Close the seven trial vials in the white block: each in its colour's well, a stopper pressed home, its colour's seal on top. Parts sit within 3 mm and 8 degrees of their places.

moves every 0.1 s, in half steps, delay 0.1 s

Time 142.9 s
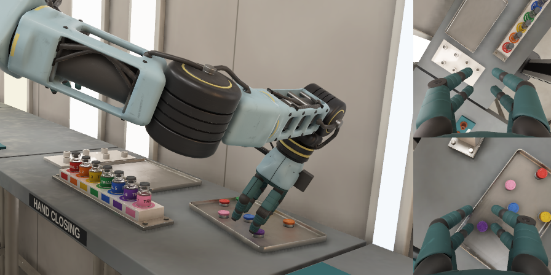C510 R526572464459590516538500592031t519477631i519524631m481524631r481476631e498517397 L418529561525597492474499403031t519524631i519476631m481476631r481524631e329483548

R498512499t500505500i500495500m500495500r500505500
R498508499
Rt500505500i500495500m500495500
R498502499t500505500i500495500m500495500r500504500
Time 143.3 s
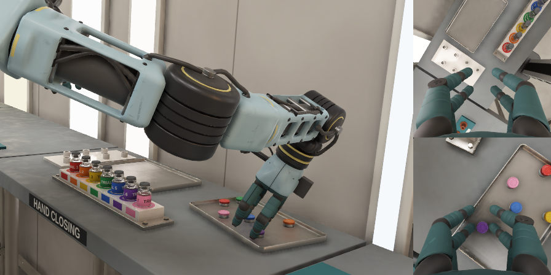C510 R526573464460590516538500593022t519481631i519519631m481520631r481481631e498517397 L418529561525597492474499403031t519524631i519476631m481476631r481524631e329483548

Rt500505500i500495500m500495500r500504500
Rt500505500i500495500m500495500r500504500
Rt500505500i500495500m500499500r500499500
Rt500505500i500495500r500499500
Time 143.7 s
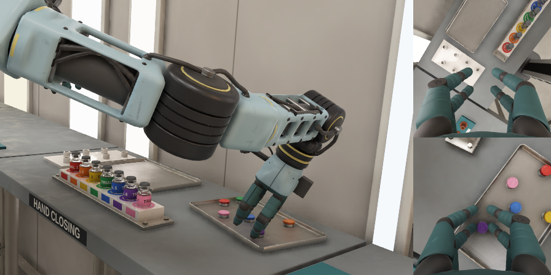C510 R526573464460590517538500593011t519487631i519514631m481518632r481482631e498517397 L418529561525597492474499403031t519524631i519476631m481476631r481524631e329483548

Rt500505500i500495500
Rt500505500i500495500
Rt500505500i500495500
Rt500504500i500495500
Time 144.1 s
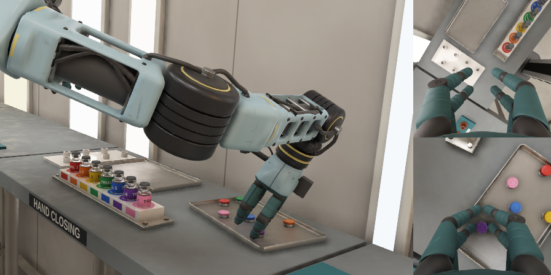C510 R526573464460590517538500593000t519493631i519508631m481518631r481481631e498517397 L418529561525597492474499403031t519524631i519476631m481476631r481524631e329483548

Rt500502499i500496499m500495499r500505499
Rt500504497i500493496m500490497r500509497
Rt500502498i500496497m500494498r500506498
Rm500494498
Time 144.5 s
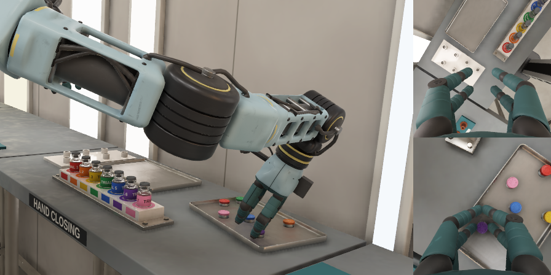C510 R526573464460590517538500593000t519494630i519507631m481517631r481483631e498517397 L418529561525597492474499403031t519524631i519476631m481476631r481524631e329483548

hold
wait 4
R497494498
R496482499
R485462504
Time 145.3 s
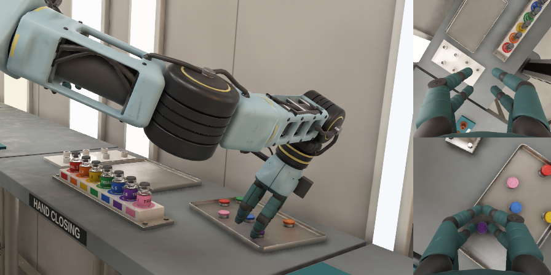C510 R526573464460590516538500593000t519494630i519507630m481517631r481483631e498517397 L418529561525597492474499403031t519524631i519476631m481476631r481524631e329483548

R467442511
R437432521e504482478
R412432532
R391440539
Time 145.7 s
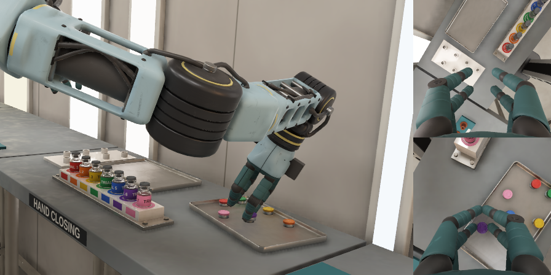C510 R519564467460590516538500592000t519494630i519507630m481517631r481483631e499515393 L418529560525597492474499403031t519524631i519476631m481476631r481524631e329483548

R379450545500500503500
R374458546
R370466548 L498500499
R370472548
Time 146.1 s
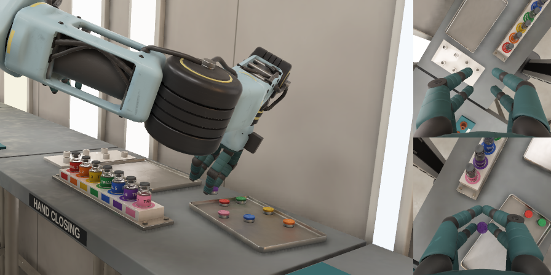C510 R500556474460590516538500592000t519494630i519507630m481517631r481483631e499515392 L418529561525597492474499403031t519524631i519476631m481476631r481524631e329483548

R368476547
R367482548e499512539
R370488548t500501500i500497499
R383498543
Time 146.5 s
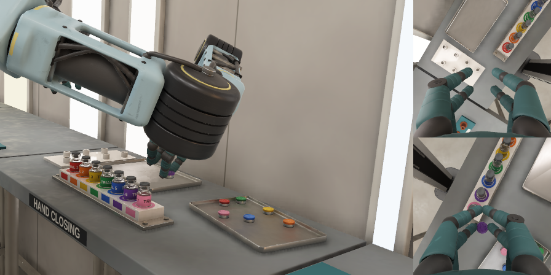C510 R480553482460590516538500592000t519494630i519507630m481517631r481483631e498517398 L418529561525597492474499403031t519524631i519476631m481476631r481524631e329483548

R401506536
R433510523t500502499
R464514511
R486510502
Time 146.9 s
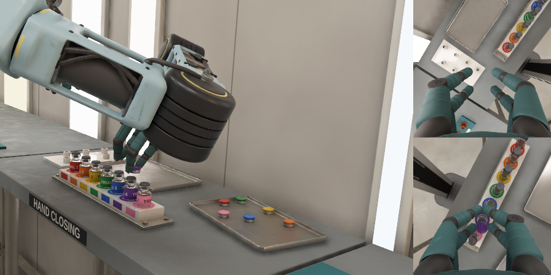C510 R467555487460590516538501592000t519494631i519507631m481517631r481483631e497520403 L418529561525597492474499403031t519524631i519476631m481476631r481524631e329483548

hold
hold
hold
hold
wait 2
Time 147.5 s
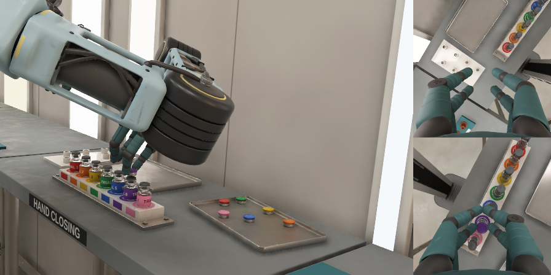C510 R467556487459590517538500592000t519494630i519507631m481517631r481483631e497520403 L418529561525597492474499403031t519524631i519476631m481476631r481524631e329483548

hold
R501498496
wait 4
R500502497
hold
R500506497
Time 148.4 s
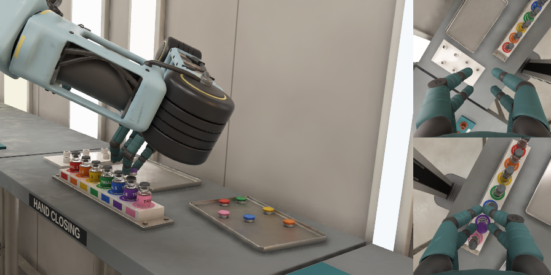C510 R467556487459590517538500592000t519494630i519507631m481517631r481483631e497520403 L418529561525597492474499403031t519524631i519476631m481476631r481524631e329483548

R500510497
R498512499
R498514499
R498512499
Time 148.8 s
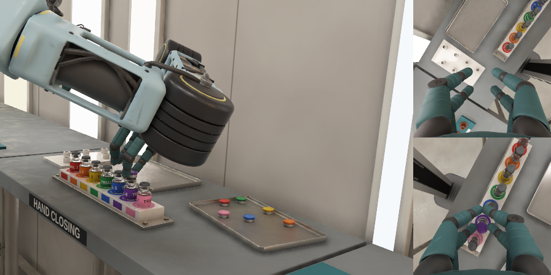C510 R467557487459590517538500592000t519494630i519507631m481517631r481483631e497521402 L418529561525597492474499403031t519524631i519476631m481476631r481524631e329483548

R500512497r500504499
Rt500498500i500501499m500497499r500503499
R500508497t500491500i500508500m500501500r500499500
Rt500487500i500512500m500503500r500498500
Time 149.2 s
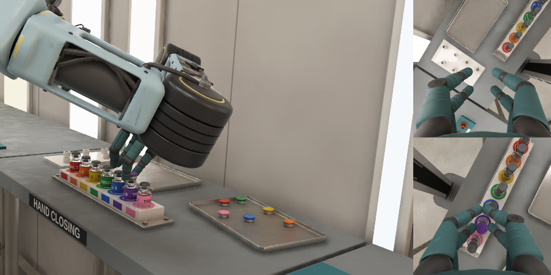C510 R467558487459590517538500592000t519493631i519508630m481517631r481482631e497521402 L418529561525596492474499403031t519524631i519476631m481476631r481524631e329483548

Ri500511501r500498500
Rm500502500
Rm500501500
hold
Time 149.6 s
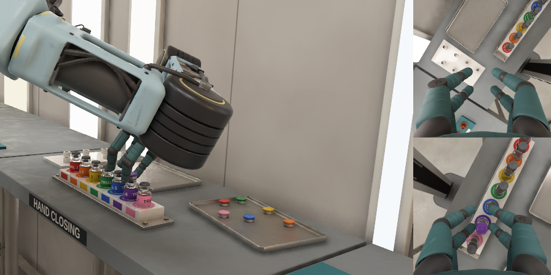C510 R467559487459590517538500592022t519481631i519519631m481520631r481480631e497521402 L418529561525597492474499403031t519524631i519476631m481476631r481524631e329483548

hold
R506486499500502500500
R517474498500506500500t500496500i500504500m500503500r500497500
R548468496500512500500
R579472494501520498500r500497500
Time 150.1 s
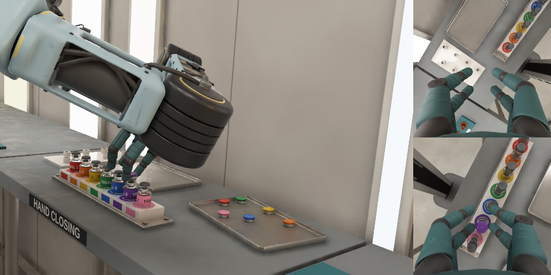C510 R468557487459590517540500592026t519479631i519521631m481521631r481479631e497520402 L418529561525597492474499403031t519524631i519476631m481476631r481524631e329483548

R608480493501526498500
R623488492500530500500
R632496491500532500500
R632502491498532499500
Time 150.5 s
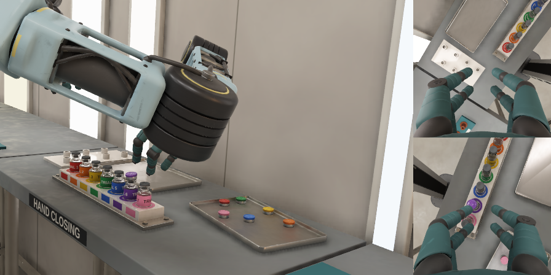C510 R485554486462590523552500585030t519477631i519523631m481523631r481477631e498517398 L418529561525596492474499403031t519524631i519476631m481476631r481524631e329483548

R632510491500532497500
R630516492500532497500
R629526491501532498500
R623536492501532498500
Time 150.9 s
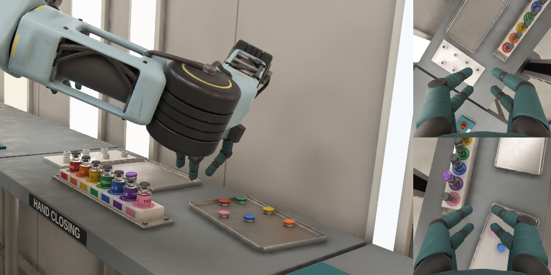C510 R506556485467590528566501575030t519477631i519523631m481523631r481476631e499516398 L418529561525597492474499403031t519524631i519476631m481476631r481524631e329483548

R606550491501530498500
R585560493500526497500
R554558495500518497500
R527546497500512497500
